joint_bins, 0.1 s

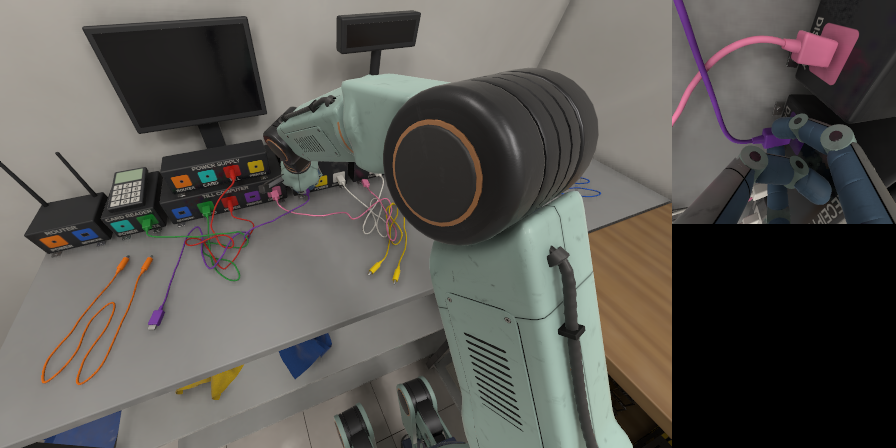R joints -12 18 87 -28 37 46, 641 69 43, 49 -14 -86, 83 -24 51, 23, tips 0 28 102, 10 -9 141, -17 0 146. Torso joints 48. Base. Head -21 47. Camera 89 182 490, 64 -24 -73, -35 -94 0

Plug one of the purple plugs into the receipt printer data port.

128 128 128 127 127 129 14 128 128 128 128 128 128 128 128 128 128 128 128 128 128 128
